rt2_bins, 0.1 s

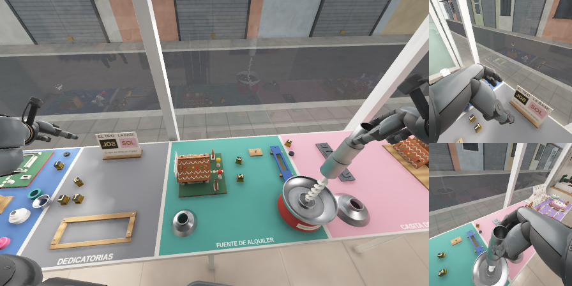R 472 -317 440, 32 32 -89, 71 -71 0, 30, tips 17 22 123, 26 69 125, 6 69 124, -14 43 56. L 501 580 328, 56 -16 -81, -26 -96 0, 80, tips 17 2 124, 28 -95 125, 6 -95 124, -13 -40 67. Base. Camera 130 9 729, 69 8 -72, 11 -99 0

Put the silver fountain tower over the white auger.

0 128 128 127 126 129 128 214 128 128 128 128 128 128 128 128 128 128 128 128 128 128 128 128 128 128 42 128 128 128 128 128 128 128 128 128 128 128 128 128 128 128
